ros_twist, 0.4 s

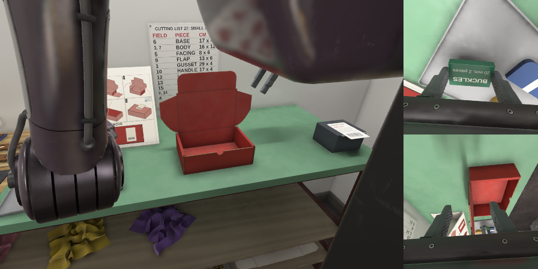R 531 -184 216, 0 50 -86, -100 0 0, 62. L 458 371 49, 17 12 -98, -58 82 0, 69. Base. Camera -144 192 434, 85 -21 -48, -24 -97 0

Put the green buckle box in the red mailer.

right_twist: {linear: {x: 0.000, y: -0.001, z: 0.000}, angular: {x: 0.00, y: 0.00, z: 0.00}}
right_gripper: {position: 0.062}
left_twist: {linear: {x: -0.032, y: -0.114, z: 0.145}, angular: {x: 0.01, y: 0.00, z: -0.48}}
left_gripper: {position: 0.066}
cmd_vel: {linear: {x: 0.000, y: 0.000}, angular: {z: 0.000}}
